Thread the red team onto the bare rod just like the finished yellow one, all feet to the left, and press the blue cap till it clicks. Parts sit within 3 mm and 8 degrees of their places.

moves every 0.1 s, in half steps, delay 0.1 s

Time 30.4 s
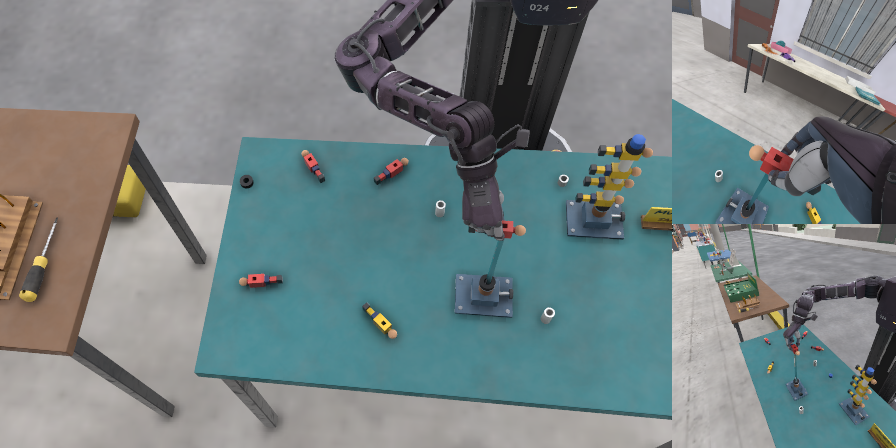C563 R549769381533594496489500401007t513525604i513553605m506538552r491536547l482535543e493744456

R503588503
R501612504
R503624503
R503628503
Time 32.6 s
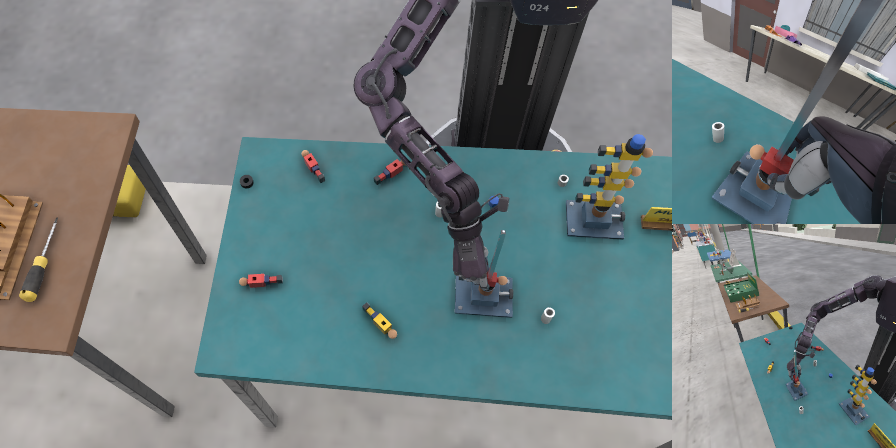C563 R549823381533594496489500401017t512519604i512561605m506536555r491536548l482534544e500769462

Rr500498506l501499505
Rt501499500m500500504
Rr500499503l501499503
hold
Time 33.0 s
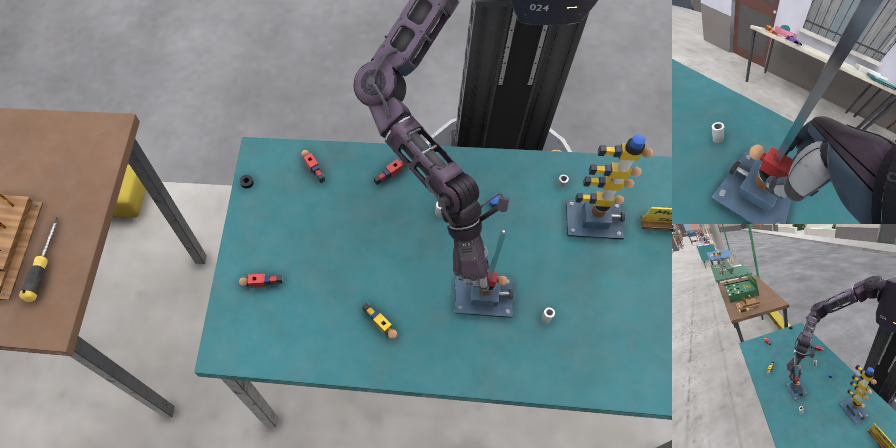C563 R549823381533594496489500401019t512518604i513562605m506536561r491534554l482533549e500769462

Rm500501501r500500501l500500501
Rr500500501
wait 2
R479486501t500489500i500511500
R458468498
R447434487i500508500
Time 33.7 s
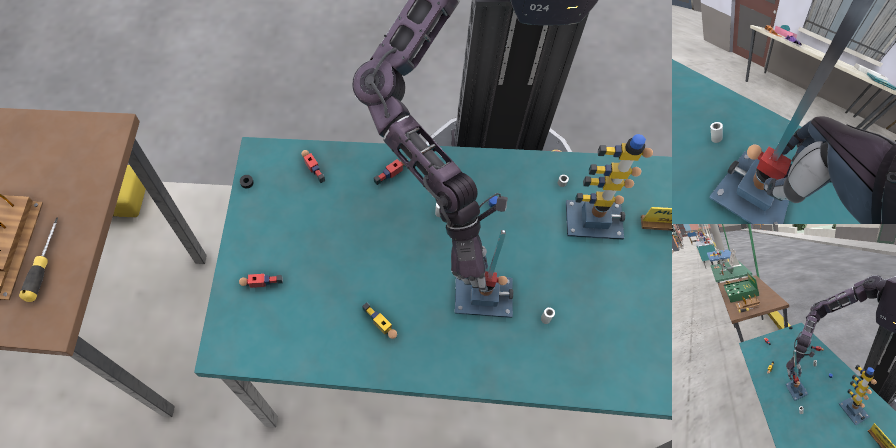C563 R545820381533594496489500401031t513510604i512570606m506537562r492534555l482533550e498767462

R456408473499502499500
R471388456500504497500e488442475
R488386449500506497500e503442465
R505388441500508497500
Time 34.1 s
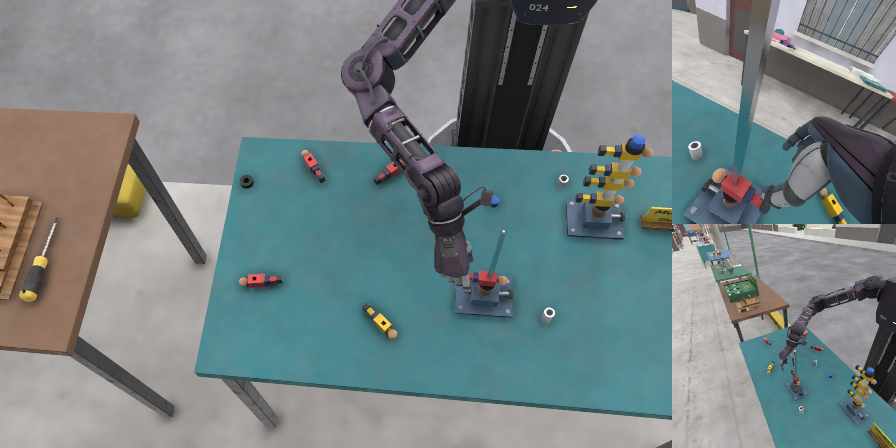C563 R539804375534594496488500401035t513507604i512572606m506537562r492534555l482533550e495760461

R522394436500512497500
R545408431500516497500
R566426430499522496500
R590456436499528496500
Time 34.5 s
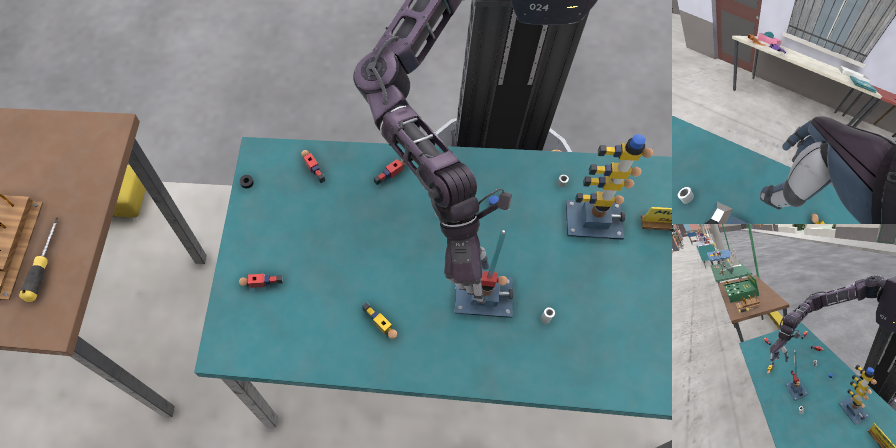C563 R545784360536593492477501403035t513507604i512572606m506537562r492534555l482533550e505749448

R603484443497532497500
R608524463496536496500
R601558485495540494500
R583588513495540494500e563550494
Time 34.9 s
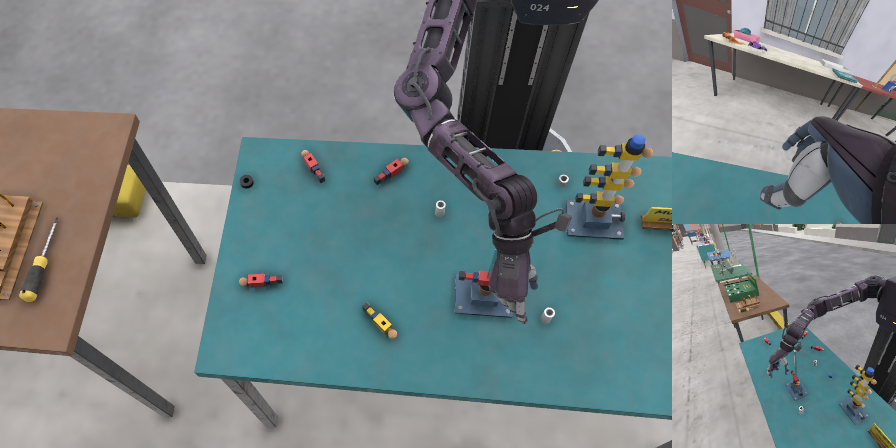C563 R564786352537591482456500410035t513507604i512572606m506537562r492534555l482533550e523751439

R564602531495536494500e545560507
R546612544496532496500e530566518
R536614551497530494500e527570524
R529616552496528496500
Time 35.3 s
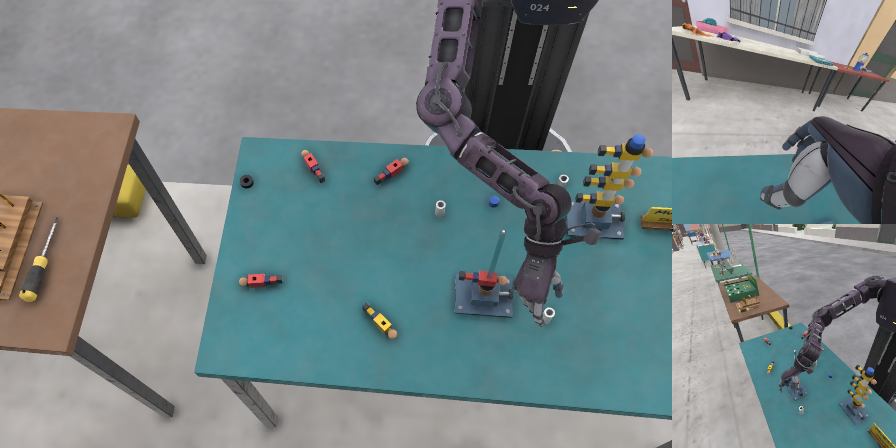C563 R574807358535590472437500422035t513506604i512572606m506537562r492534555l482533550e530763442

R525614550496526496500
R521606543497520497500
R520594536497516497500
R518572522499512499500
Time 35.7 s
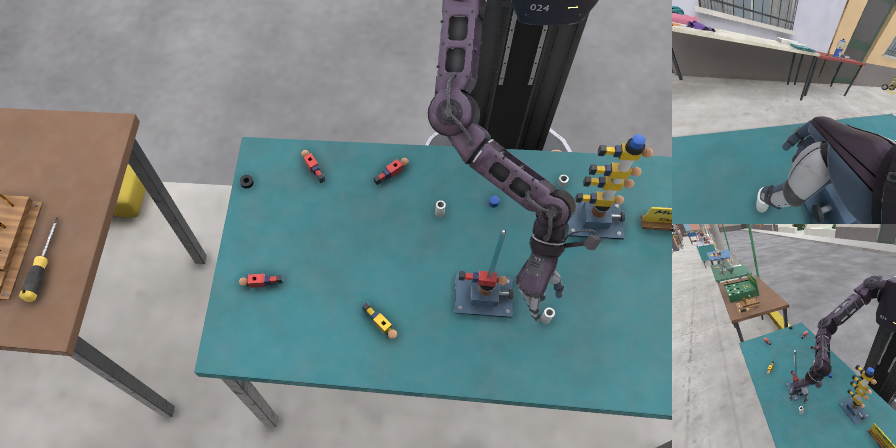C563 R578827366533588465427500432035t513506604i512572606m506537562r492534555l482533550e537775447

R514552509497508500500
R510528502
hold
hold
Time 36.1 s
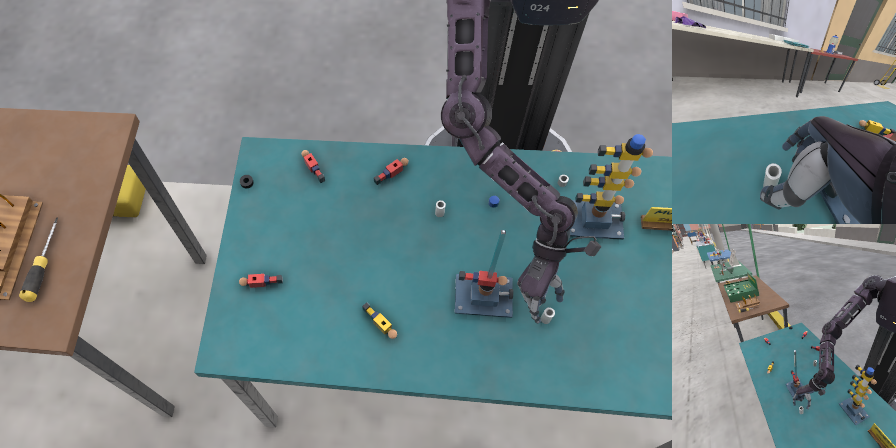C563 R580834367531588463424500435035t513506604i512572606m506537562r492534555l482533550e542778449

hold
hold
R504524499t500514501i500489500
R507546499e537502501
R508548500t500512500i500489500e540502502
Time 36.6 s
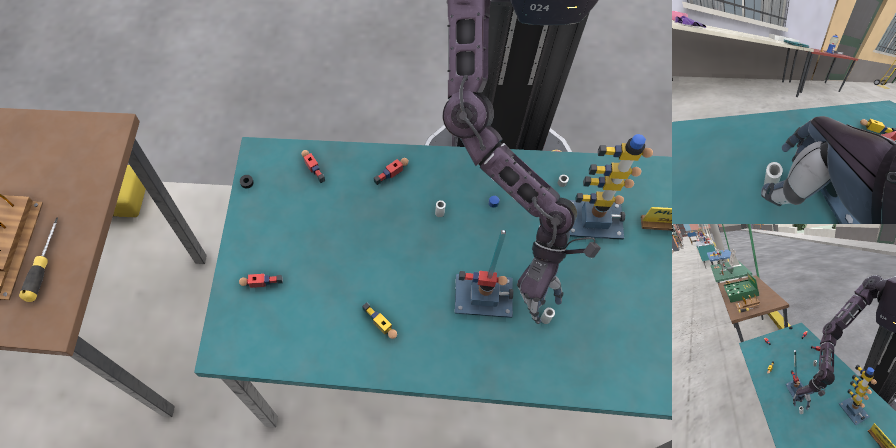C563 R580838367531588464424500435022t513516605i512564606m506537562r492534555l482533550e545779449

R506528500t500510500i501487500e524500500
R501512501t500502499i501495499e511502500
Rt500505499i500494499m500500498r500500498l500500498e503502500
Rt500504500i500496500m500499500r500499500l501500500
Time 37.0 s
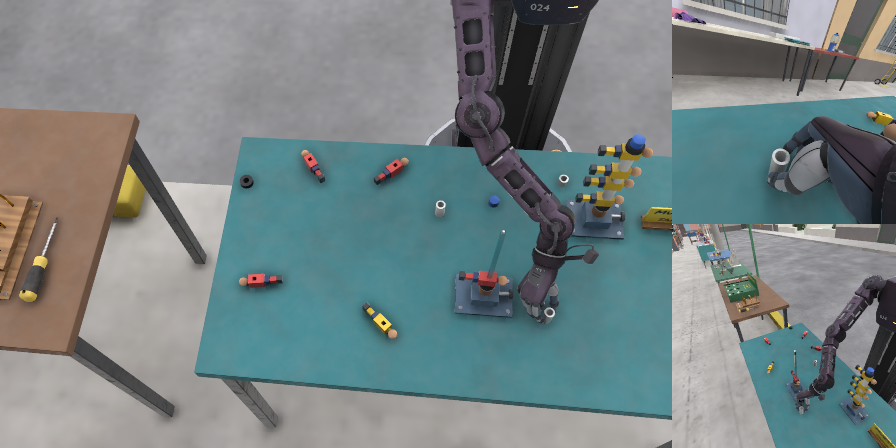C563 R581842367531588463424500435010t513523604i513555605m506537562r492534555l482533549e548779449

R501500501t500503500r500500501l500500501
Rt500502499i500497499r500500501l500500501
Rm500500498r500501498l500500498
Rt500507498i501493498
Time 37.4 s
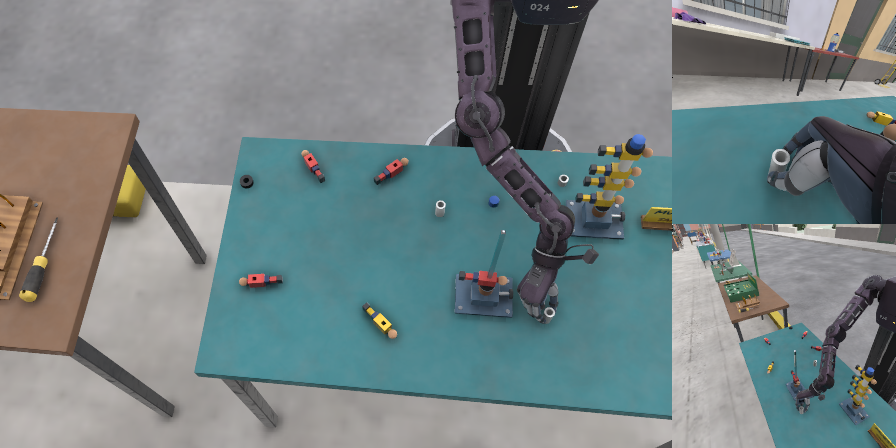C563 R581842367531588463424500435009t513523604i513553605m506536562r492534555l482533549e548779449

R500486500t500507499i501494499m500500497r500500497
R500462500r500500498l500501498
R499430493501498499500
R498404483503496500500m500501498r500501499
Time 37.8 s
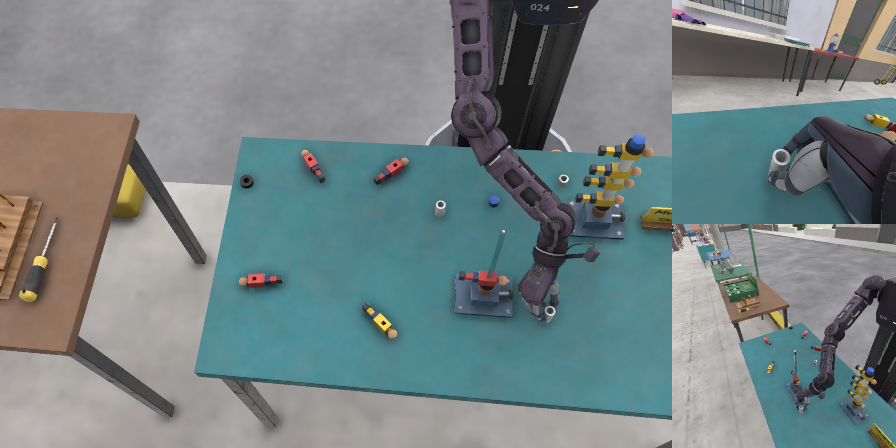C563 R581836366532588464425500434008t512524605i513553606m506536559r492534552l482534547e544777448

R497388473503494503500
R496382466503492503500e469444466
R490384466503488503500e469440466
R483386467503486503500e467440470
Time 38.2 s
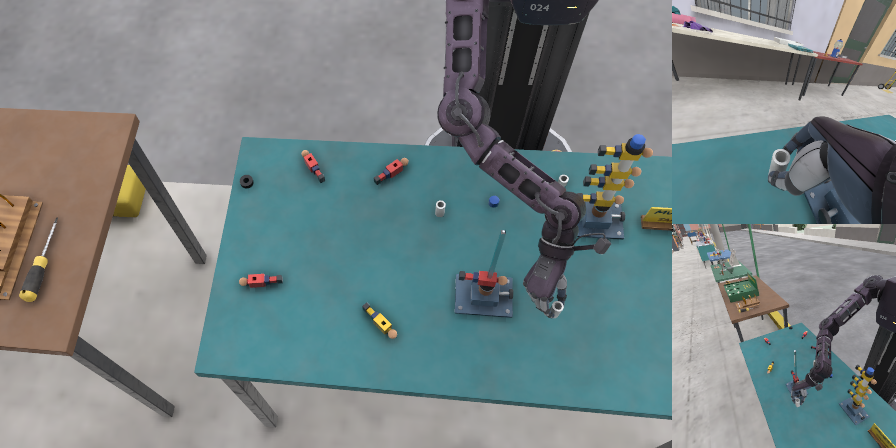C563 R580815361532589467428500431008t512524605i513553606m506537557r492535551l482534546e538768443

R476384474501482501500e460442477
R470384479501480501500
R458388490501476501500
R449394498500472500500
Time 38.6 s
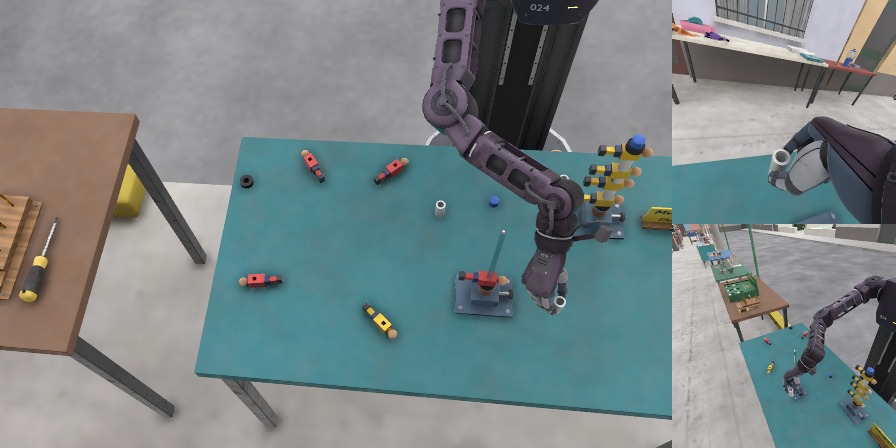C563 R574793356535590472438500422008t512524605i513553606m506537557r492535551l482534546e529757439

R437400509499468499500
R428404520499464499500
R424412532499462499500e404458532
R422420542500462497500e405460542
